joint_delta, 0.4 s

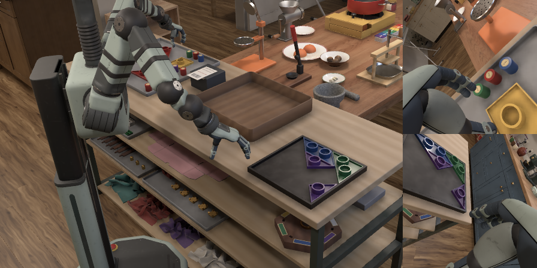R joints 157 -4 -49 125 -42 -5 -22, 433 -358 204, 0 0 -100, 100 0 0, 81, tips 13 -10 103, 18 89 104, 3 90 105, -11 90 102. L joints 152 55 -57 65 -19 -21 -17, 341 759 117, 1 0 -100, -74 -67 0, 49, tips 13 -8 104, 20 -70 105, 5 -70 105, -8 -34 55. Torso joints 735. Base. Camera 309 -1563 1039, 4 85 -53, 99 -10 -9

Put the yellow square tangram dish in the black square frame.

R500499500500500500501500 L461531533491504527491499t500500500i500500500m500500500r500500500 B500500500
